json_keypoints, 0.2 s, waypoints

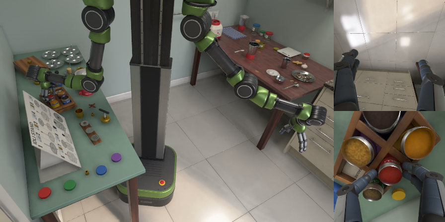R -15 -649 61, 0 -2 -100, 100 -7 1, 55, tips 0 -36 145, 12 36 146, -12 37 147. L 229 820 127, 6 13 -99, -89 -44 -11, 126, tips 0 75 145, 12 -74 147, -12 -74 147. Base. Camera 1104 145 1012, -75 -2 -66, -8 100 6
{"right": {"points": [-15.7, -646.3, 181.0, -52.8, -646.6, 60.8, 22.3, -651.8, 61.3], "thumb": [0.0, -36.1, 144.8], "index": [11.5, 35.9, 146.4], "middle": [-11.5, 36.6, 146.7]}, "left": {"points": [222.3, 803.9, 245.5, 163.7, 788.3, 118.8, 294.2, 851.9, 134.8], "thumb": [0.0, 75.2, 145.4], "index": [11.5, -74.1, 146.5], "middle": [-11.5, -74.1, 146.5]}, "base": [0.0, 0.0, 0.000]}

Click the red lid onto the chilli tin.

{"right": {"points": [-15.6, -646.6, 182.2, -55.1, -646.8, 62.0, 24.7, -652.3, 62.4], "thumb": [0.0, -39.1, 145.8], "index": [11.5, 38.3, 146.4], "middle": [-11.5, 39.0, 146.6]}, "left": {"points": [222.0, 804.4, 245.7, 163.3, 789.0, 119.0, 294.7, 850.9, 134.8]}, "base": [0.1, 0.4, 0.001]}
